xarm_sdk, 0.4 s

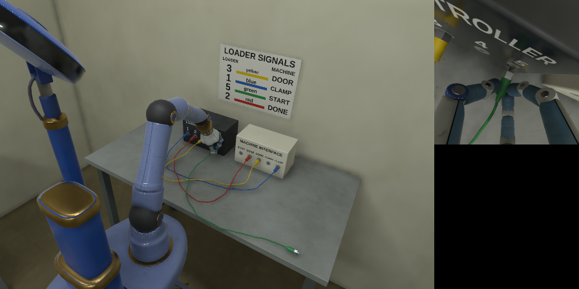R 613 74 65, 47 -3 -88, -6 -100 0, 8, tips 0 -17 145, 5 6 144, -8 7 144. Base. Camera -400 -539 874, 72 43 -55, 53 -85 3
arm.set_servo_cartesian([612.9, 74.2, 64.6, -179.9, -27.9, -3.3])
arm.set_gripper_position(48)
arm.move_thumb(0.0, -17.5, 145.3)
arm.move_index(5.3, 6.0, 143.7)
arm.move_middle(-7.9, 7.0, 143.6)
base.move(0.0, 0.0, 0.0)

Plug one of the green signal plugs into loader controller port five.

arm.set_servo_cartesian([624.2, 73.4, 67.1, -179.9, -28.1, -3.3])
arm.set_gripper_position(0)
arm.move_thumb(-1.0, 8.1, 129.7)
arm.move_index(5.0, -10.9, 138.1)
arm.move_middle(-1.9, -10.0, 134.9)
base.move(0.0, -0.1, 0.0)
